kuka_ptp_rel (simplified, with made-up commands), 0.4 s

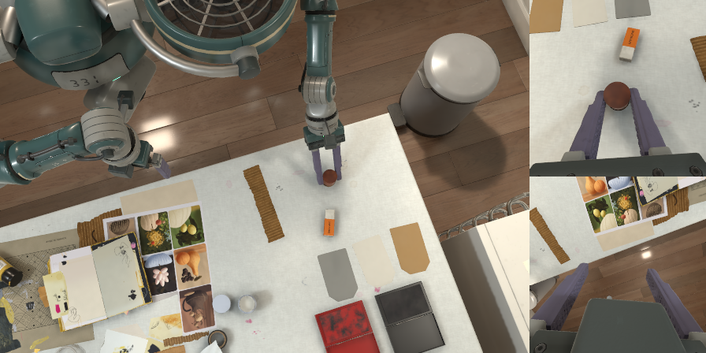R joints 93 3 -72 89 94 -106 114, 295 30 1007, -1 4 -100, -46 -89 -3, 80. L joints 5 82 -39 99 -129 23 34, 367 402 795, 61 -2 -79, -3 -100 0, 32. Torso joints 525. Camera 624 171 1990, -24 7 -97, 30 96 0

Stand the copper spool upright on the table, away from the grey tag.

L: PTP_REL {A1 -0.02, A2 -0.69, A3 -0.18, A4 -0.69, A5 -0.28, A6 -0.24, A7 -0.31}
L: GRIP(25.5)
